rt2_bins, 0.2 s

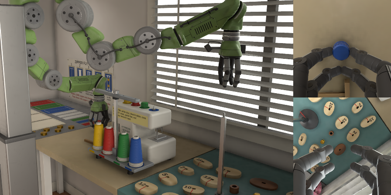R 465 -587 391, 0 0 -100, 66 75 0, 30, tips 19 -23 147, 18 23 146, -18 23 146, -18 -23 146. L 476 232 29, 0 0 -100, 100 0 0, 24, tips 19 18 147, 18 -22 146, -18 -6 142, -18 5 142. Base. Camera -578 -1281 606, 66 72 -22, 73 -68 1

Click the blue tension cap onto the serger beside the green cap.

0 128 128 128 128 128 128 195 128 128 128 128 128 128 128 128 128 128 128 128 128 125 143 128 128 128 236 128 128 128 128 128 128 128 128 128 128 128 128 128 128 128
